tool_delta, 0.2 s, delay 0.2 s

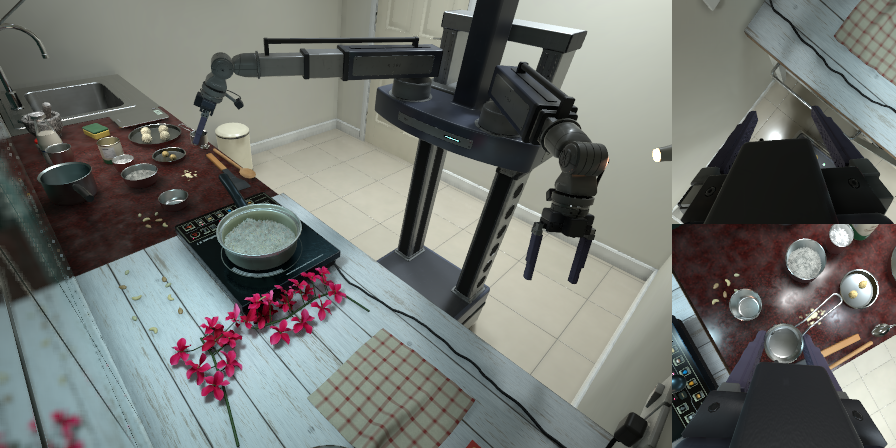R -419 516 1109, -43 90 -6, -14 0 99, 52. L 467 527 538, -3 94 -33, -100 0 8, 80. Camera 1527, 3 61 79, 100 -4 0

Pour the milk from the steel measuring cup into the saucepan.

R512529506495500512491 L500500500
